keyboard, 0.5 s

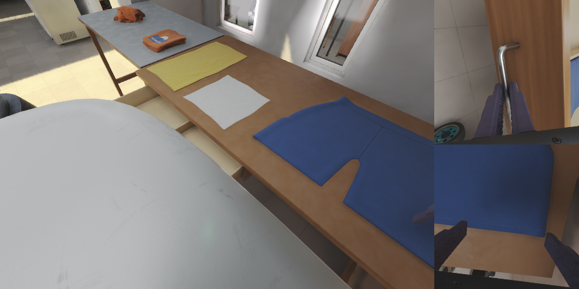R 522 450 83, 0 100 0, 66 0 -75, 128. L -456 646 349, 50 76 41, 56 -64 52, 11. Base. Head 49 52. Camera 685, 0 78 62, 100 0 0

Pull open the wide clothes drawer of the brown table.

L> a9 s8 k1 j1 x11
